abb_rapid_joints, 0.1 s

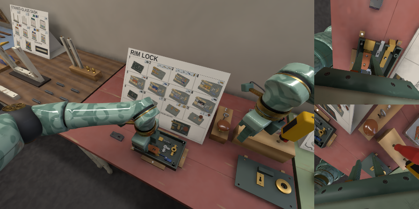R joints 99 66 -99 125 -126 99 -2, 401 -284 156, 1 1 -100, 51 -86 0, 32. L joints 75 19 -92 99 -146 101 -66, 424 37 36, 0 0 -100, 90 -45 0, 23. Torso joints 292. Base. Head 0 48. Camera 164 0 565, 67 0 -74, 0 -100 0
T_ROB_R: MoveAbsJ [98.6,66.3,-98.8,125.4,-125.9,98.5,-1.5], vmax, fine, tool0;
T_ROB_R: g_MoveTo 32.2;
T_ROB_L: MoveAbsJ [75.0,19.0,-91.8,98.8,-145.6,101.2,-66.4], vmax, fine, tool0;
T_ROB_L: g_MoveTo 23.2;
Set_torso [291.7];
Set_base [0.0,0.0,0.0];
Set_head [0.0,48.0];

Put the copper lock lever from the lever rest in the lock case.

T_ROB_L: MoveAbsJ [74.5,18.9,-92.0,98.1,-145.8,100.5,-66.3], vmax, fine, tool0;
T_ROB_L: g_MoveTo 0.0;
Set_base [0.0,-0.2,0.0];
